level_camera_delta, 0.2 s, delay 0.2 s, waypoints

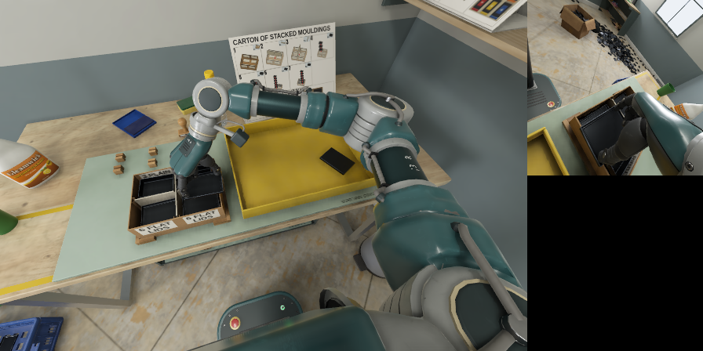R -162 443 281, 1 100 2, -74 2 -67, 56, tips 14 -3 124, 19 92 126, 6 43 75, -10 40 66, -21 39 60. Base. Camera 578, 0 83 56, 100 0 0

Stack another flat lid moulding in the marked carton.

R476510492499490501515t500490498i500509498m500500499r500500500l500500500 B500500500
